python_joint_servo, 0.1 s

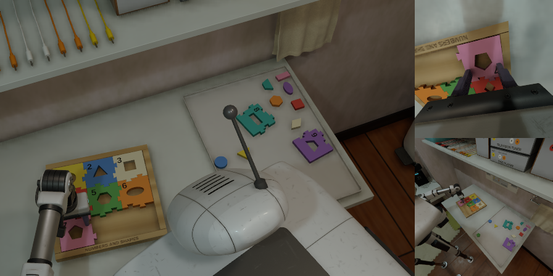R joints -84 92 88 123 88 91 164, 614 156 52, 1 1 -100, 39 92 1, 56. Torso joints 536. Base. Camera -118 264 1426, 45 -34 -83, -60 -80 1
arm.servo_j([-1.472, 1.602, 1.534, 2.154, 1.534, 1.582, 2.860])
arm.gripper.move(0.056)
torso.move(0.536)
base.move(0.000, 0.000, 0.000)

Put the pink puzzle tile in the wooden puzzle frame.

arm.servo_j([-1.455, 1.602, 1.535, 2.141, 1.535, 1.581, 2.856])
